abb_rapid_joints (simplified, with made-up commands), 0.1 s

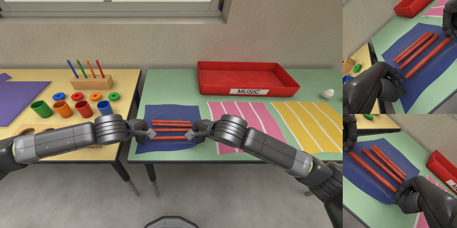R joints 54 40 -58 125 34 -85 58, 450 -107 15, -4 7 -100, 98 18 -2, 0, tips 17 48 120, 23 60 126, 4 57 124, -12 55 121, -28 56 110. L joints 72 46 -78 125 40 -77 70, 448 113 20, -4 -7 -100, -99 17 3, 12, tips 15 -34 125, 21 -61 126, 4 -62 127, -12 -60 122, -27 -62 109. Torso joints 206. Base. Head 0 40. Camera 141 0 511, 68 0 -74, 0 -100 0
T_ROB_R: MoveAbsJ [53.6,40.4,-57.8,124.6,34.4,-85.4,58.3], v10, fine, tool0;
T_ROB_R: g_MoveTo 0.0;
T_ROB_R: Set_thumb [17.0,48.0,120.4];
T_ROB_R: Set_index [22.7,59.9,125.5];
T_ROB_R: Set_middle [3.7,56.8,123.5];
T_ROB_R: Set_ring [-12.2,54.6,121.2];
T_ROB_R: Set_little [-27.6,56.3,109.6];
T_ROB_L: MoveAbsJ [71.6,46.5,-77.8,125.3,40.4,-77.4,70.4], v10, fine, tool0;
T_ROB_L: g_MoveTo 12.0;
T_ROB_L: Set_thumb [14.9,-34.2,124.8];
T_ROB_L: Set_index [21.1,-60.6,125.9];
T_ROB_L: Set_middle [3.5,-61.7,126.6];
T_ROB_L: Set_ring [-12.4,-60.3,121.7];
T_ROB_L: Set_little [-27.1,-62.3,109.3];
Set_torso [205.9];
Set_base [0.0,0.0,0.0];
Set_head [0.0,40.0];

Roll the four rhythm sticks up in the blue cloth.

T_ROB_R: MoveAbsJ [53.5,40.4,-57.9,124.4,34.4,-85.3,58.2], v20, fine, tool0;
T_ROB_R: Set_thumb [19.6,69.3,108.6];
T_ROB_R: Set_index [20.0,40.5,117.6];
T_ROB_R: Set_middle [4.0,51.6,120.9];
T_ROB_R: Set_ring [-12.2,54.0,121.2];
T_ROB_R: Set_little [-27.5,56.7,109.6];
T_ROB_L: MoveAbsJ [71.5,46.6,-77.7,125.8,39.9,-77.6,70.7], v20, fine, tool0;
T_ROB_L: g_MoveTo 16.3;
T_ROB_L: Set_thumb [14.9,-31.4,124.2];
T_ROB_L: Set_index [21.3,-62.9,125.1];
T_ROB_L: Set_middle [4.0,-62.4,125.6];
T_ROB_L: Set_ring [-12.4,-63.1,121.7];
T_ROB_L: Set_little [-27.1,-65.1,109.3];
